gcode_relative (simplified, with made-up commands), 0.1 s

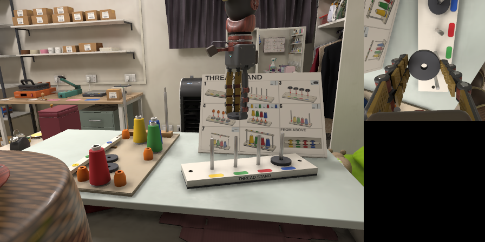R 567 -378 984, 0 1 -100, -93 -37 0, 56. Base. Camera -169 -351 1142, 95 18 -25, 17 -98 -3

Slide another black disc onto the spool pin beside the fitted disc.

G91 G1 X-5.1 Y-17.8 Z-2.7 A-0.1 B-0.1 C-1.0 S51.4
